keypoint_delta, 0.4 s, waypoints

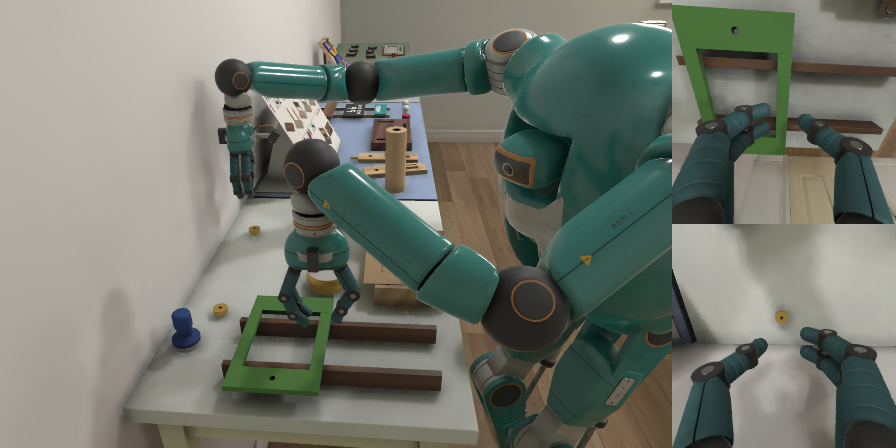R -207 442 991, 0 100 0, -3 0 -100, 36, tips 0 -27 145, 12 26 146, -12 26 146. L -37 470 585, 0 100 0, 99 0 -10, 30, tips 0 24 146, 12 -23 147, -12 -23 147. Base. Camera 563, -1 48 88, 100 3 0

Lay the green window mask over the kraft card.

R500500500500501504500501495t500500500i500499500m500499500 L499531505494501500503500499t500499500i500501500m500500500 B500500500
